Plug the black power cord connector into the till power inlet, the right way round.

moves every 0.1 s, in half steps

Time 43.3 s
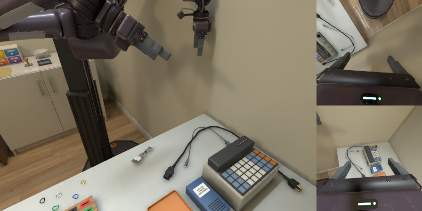C534 R500544372578563502528470409110e375524376 L543568462500600500503500600110e485475516

R497498503500500500460 L497498503500500500460
R499510497504504501460e503508490 L489506494499498504460
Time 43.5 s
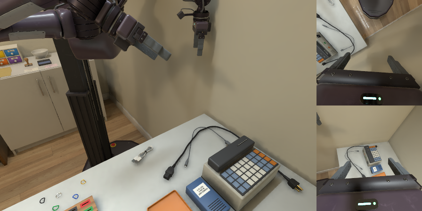C534 R500544372578563502527470409110e375524376 L543568462499600500503500600110e485475516

R500528487508510500460e506516494 L476518482498494508460
R504550474514518502500e504512495 L462532467498490514460e521526486
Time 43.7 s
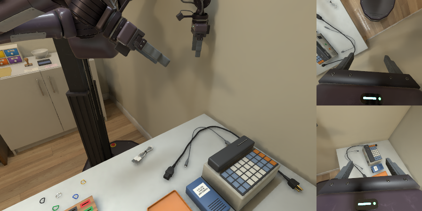C534 R501548370578563501523474406089e375526375 L540571459496600499500501600082e486475515

R507570464518526503460 L449546457497486522460
R506578462522530505468 L440554450495484528470
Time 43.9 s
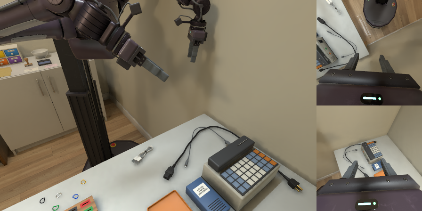C534 R502557365576565498513482403060e375527375 L534577453486599498494501600053e489480514

R506578462522530503500 L440554445495482530500
R506580462522528505500 L439556447496480532500
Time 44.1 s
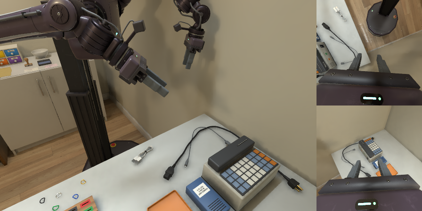C534 R503566361575566496502491400050e376527374 L527583447475597495487502599044e493486512

R506580462522528505500e519508479 L442554450494482532500
R506578462522530503500e520514477 L447550454494482532500
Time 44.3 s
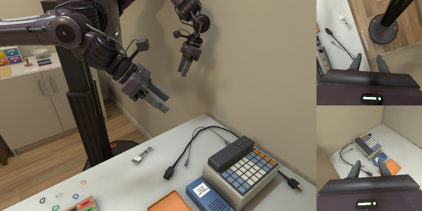C534 R504575356573568493492499400050e378527372 L522589442464593491479501598044e497493510

R505576464522530503500e524510476 L451548457494482532500
R504576466522530505500e527508475 L454546460494482532500e515542492
